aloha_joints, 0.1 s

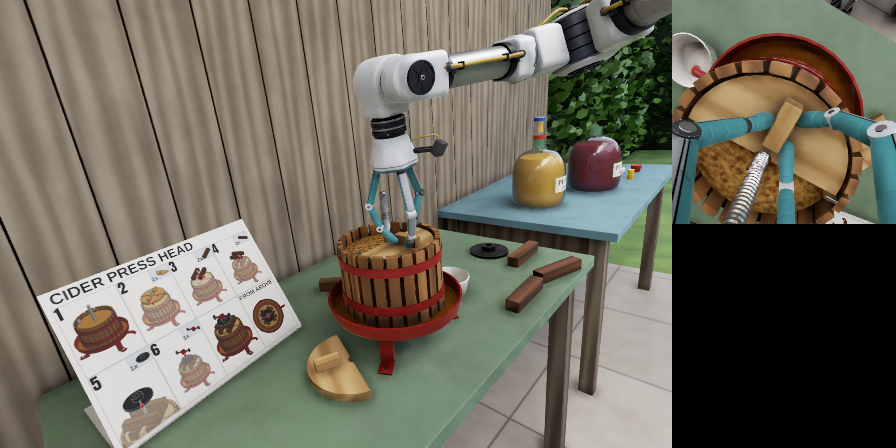R joints 65 53 -78 109 70 -93 -13, 540 -298 234, -1 -12 -99, 38 92 -11, 24, tips 0 -17 201, 16 11 199, -15 12 200. Torso joints 479. Base. Camera 313 338 493, 49 -82 -30, -87 -47 -14
[1.138, 0.931, -1.357, 1.903, 1.220, -1.626, -0.230, 0.14, 0.000, -0.017, 0.201, 0.016, 0.011, 0.199, -0.015, 0.012, 0.200, 0.479, 0.000, 0.000, 0.000]

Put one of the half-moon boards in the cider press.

[1.149, 0.934, -1.349, 1.914, 1.232, -1.642, -0.225, 0.15, 0.000, -0.018, 0.201, 0.018, 0.011, 0.199, -0.017, 0.012, 0.200, 0.479, 0.000, 0.000, 0.000]
